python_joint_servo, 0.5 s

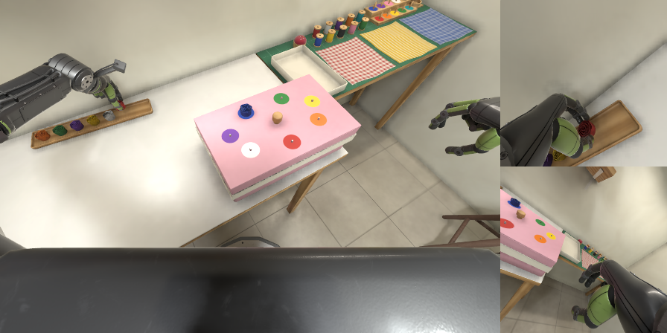R joints 119 120 -106 131 85 -54 -3, 342 -418 218, 26 1 -96, 93 25 26, 43, tips 15 18 124, 24 76 125, 6 76 125, -10 40 66, -21 39 59. L joints 72 56 -84 69 54 -51 53, 610 457 55, 1 0 -100, -90 -44 -1, 26, tips 15 -26 124, 24 -66 125, 5 -68 125, -10 -43 56, -22 -41 51. Torso joints 396. Base. Head 0 62. Camera 86 0 566, 47 0 -88, 0 -100 0
right.servo_j([2.081, 2.099, -1.853, 2.292, 1.480, -0.950, -0.060])
right.gripper.move(0.043)
right.move_thumb(0.015, 0.018, 0.124)
right.move_index(0.024, 0.076, 0.125)
right.move_middle(0.006, 0.076, 0.125)
right.move_ring(-0.010, 0.040, 0.066)
right.move_little(-0.021, 0.039, 0.059)
left.servo_j([1.253, 0.975, -1.473, 1.201, 0.948, -0.885, 0.921])
left.gripper.move(0.026)
left.move_thumb(0.015, -0.026, 0.124)
left.move_index(0.024, -0.066, 0.125)
left.move_middle(0.005, -0.068, 0.125)
left.move_ring(-0.010, -0.043, 0.056)
left.move_little(-0.022, -0.041, 0.051)
torso.move(0.396)
base.move(0.000, 0.000, 0.000)
head.move(-0.002, 1.080)

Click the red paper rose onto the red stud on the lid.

right.move_little(-0.021, 0.040, 0.059)
left.servo_j([1.294, 1.010, -1.453, 1.304, 0.957, -0.954, 0.905])
left.gripper.move(0.012)
left.move_thumb(0.017, -0.049, 0.117)
left.move_index(0.022, -0.055, 0.122)
left.move_middle(0.005, -0.056, 0.120)
left.move_ring(-0.010, -0.044, 0.055)
left.move_little(-0.021, -0.041, 0.052)
